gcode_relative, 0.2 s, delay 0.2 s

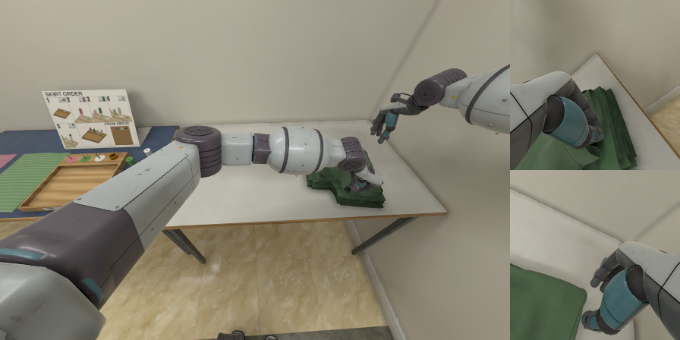R 837 -459 204, -15 1 -99, 99 -8 -15, 46, tips 22 24 153, 30 91 155, 6 91 154. L 628 -365 77, 15 -3 -99, -13 99 -5, 0, tips 21 -48 154, 25 -67 156, 9 -56 79. Base. Camera 192 8 661, 65 7 -76, 11 -99 0

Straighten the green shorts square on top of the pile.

T1 G91 G1 X0.0 Y0.0 Z0.0 A0.0 B0.0 C0.0 S46.4
T2 G91 G1 X-0.6 Y4.3 Z-0.1 A0.0 B-0.1 C-0.4 S0.0
